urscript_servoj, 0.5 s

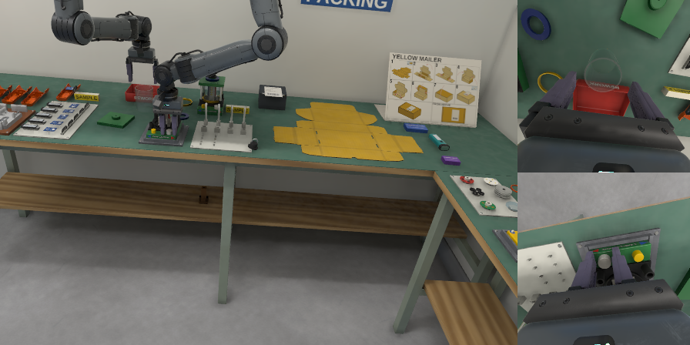R joints -6 22 -76 93 1 -71 75, 92 -21 851, 0 0 -100, -1 100 0, 30. L joints -4 2 -18 90 -3 -86 21, 385 134 928, 0 0 -100, 0 100 0, 90. Torso joints 691. Base. Camera -1240 -282 1501, 86 -5 -51, 0 -100 9
servoj([-0.0974, 0.3756, -1.3248, 1.6225, 0.0233, -1.2372, 1.3146]) # right
rq_move(174) # right
servoj([-0.0697, 0.0284, -0.3100, 1.5758, -0.0483, -1.5037, 0.3610]) # left
rq_move(11) # left
set_torso([0.691])
set_base([0.000, 0.000, 0.0000])

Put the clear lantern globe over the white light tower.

servoj([-0.1042, 0.3926, -1.3137, 1.6892, 0.0209, -1.2859, 1.3079]) # right
